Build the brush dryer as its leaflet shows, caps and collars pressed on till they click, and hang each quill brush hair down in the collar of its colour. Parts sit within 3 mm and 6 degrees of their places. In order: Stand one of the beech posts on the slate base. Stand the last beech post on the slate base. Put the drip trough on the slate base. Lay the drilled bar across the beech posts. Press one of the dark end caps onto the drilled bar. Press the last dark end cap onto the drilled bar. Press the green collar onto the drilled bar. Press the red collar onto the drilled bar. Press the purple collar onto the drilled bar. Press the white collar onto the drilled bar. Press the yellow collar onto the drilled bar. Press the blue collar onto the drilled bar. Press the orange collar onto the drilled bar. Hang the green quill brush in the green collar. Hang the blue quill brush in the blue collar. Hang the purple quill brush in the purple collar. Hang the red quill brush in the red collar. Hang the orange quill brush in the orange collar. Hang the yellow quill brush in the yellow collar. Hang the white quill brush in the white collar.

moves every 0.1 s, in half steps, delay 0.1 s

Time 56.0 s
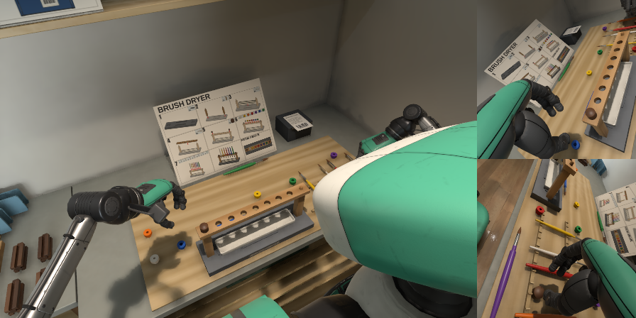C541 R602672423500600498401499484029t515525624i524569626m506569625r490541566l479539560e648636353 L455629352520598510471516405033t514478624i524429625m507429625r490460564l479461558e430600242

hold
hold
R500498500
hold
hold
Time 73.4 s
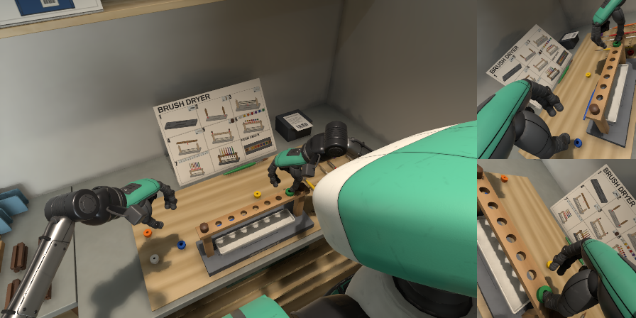C541 R524647389499600500417499556033t515523625i524570625m506571625r490540566l479539560e617644368 L451628351523597510469517407033t514478624i524429625m507429625r490460565l478461560e430599242

R501514498
R503512499
hold
Rt501498500
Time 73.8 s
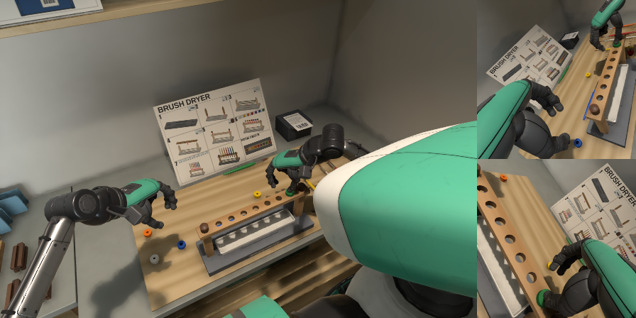C541 R524649389499600500417499556031t514524624i524570625m506571625r490540566l479539560e617644368 L451627351523597510469517407033t514478624i524429625m507429625r490460565l478461560e430599242

Rt501497500
hold
R503494499
R504470500t501496501
R516450508t500497501
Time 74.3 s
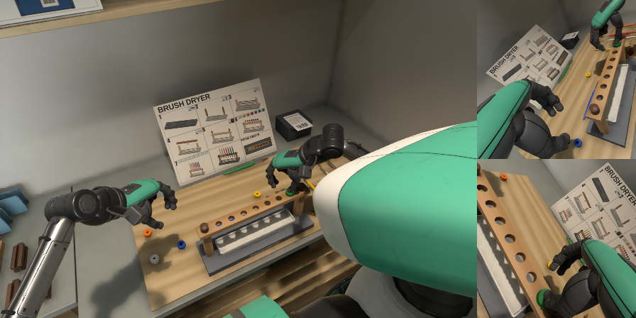C541 R524649389500600500417500556032t515524624i524570625m506571625r490540566l479539560e617644368 L451628351523597510469517407033t514478624i524429625m507429625r490460565l478461560e430599242

R536446517t499500500
R546466520501500498500
R537496516
R521514508t500501500
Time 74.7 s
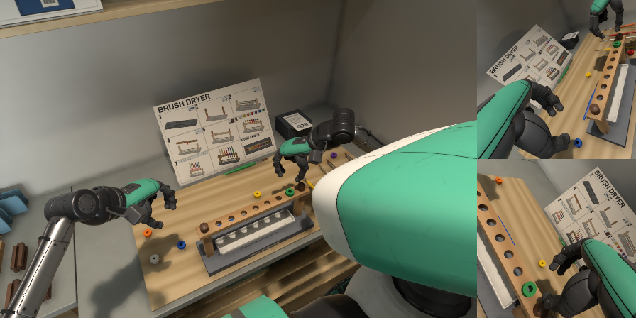C541 R530640392499600501417499556034t515522624i524570625m506571625r490540566l479539560e619641370 L451628351523597510469517407033t514478624i524429625m507429625r490460565l478461560e430599242

R507510503 L500500500
hold
R500500500
hold
